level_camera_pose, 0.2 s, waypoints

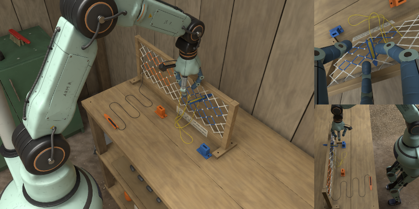R 102 667 821, 4 100 8, 30 -8 95, 41, tips 0 -36 147, 21 12 146, -21 12 146. Base. Camera 1742, -1 68 74, 100 1 0
R526667455504600508530492595041t500500500i500500500m500500500 B500500500

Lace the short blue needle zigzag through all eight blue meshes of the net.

R529687459519598510586479546041t500501500i501499501m500499501
